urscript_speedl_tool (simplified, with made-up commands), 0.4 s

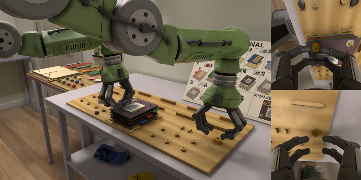R 225 339 567, -6 100 -7, 79 0 -61, 32, tips 18 -24 131, 18 24 131, -18 24 130, -18 -23 131. L -61 316 732, 12 98 -16, 79 0 61, 17, tips 17 15 131, 18 -17 131, -18 -5 129, -18 5 130. Base. Camera 1183, -1 33 94, 100 2 0

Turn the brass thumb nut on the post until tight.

right: speedl(in_tool([0.000, 0.000, 0.000, 0.00, 0.00, 0.00]), a=5)
right: rq_move(190)
right: set_thumb([0.000, 0.000, 0.000])
right: set_index([0.000, 0.000, 0.000])
right: set_middle([0.000, 0.000, 0.000])
right: set_ring([0.000, 0.000, 0.000])
left: speedl(in_tool([0.001, -0.011, 0.000, 0.14, -0.01, 0.63]), a=5)
left: rq_move(251)
left: set_thumb([0.000, 0.000, 0.000])
left: set_index([0.000, 0.000, 0.000])
left: set_middle([0.000, 0.000, 0.000])
left: set_ring([0.000, 0.000, 0.000])
set_base([0.000, 0.000, 0.000])
